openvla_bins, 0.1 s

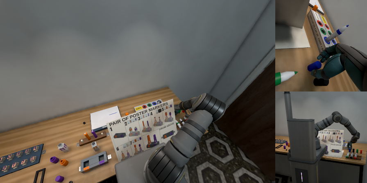R 277 177 856, 0 72 70, -85 -37 38, 32, tips 13 17 105, 20 61 105, 5 62 105. Base. Camera 763, 0 -72 -69

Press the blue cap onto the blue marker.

128 129 129 128 128 128 101 128 128 128 128 128 128 128 128 128 128 128 128
